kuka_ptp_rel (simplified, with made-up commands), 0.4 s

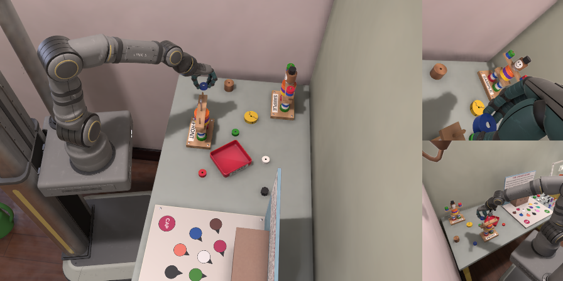R joints -66 -1 -40 121 -16 24 22, 440 185 975, 0 0 -100, 96 29 0, 22, tips 13 21 105, 18 56 105, 3 56 106. Torso joints 507. Base. Camera 399 -717 1961, 4 56 -83, 100 -8 -1

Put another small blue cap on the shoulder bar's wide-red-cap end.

PTP_REL {A1 0.01, A2 0.10, A3 -0.01, A4 0.04, A5 1.73, A6 -0.16, A7 -1.62}
GRIP(7.1)
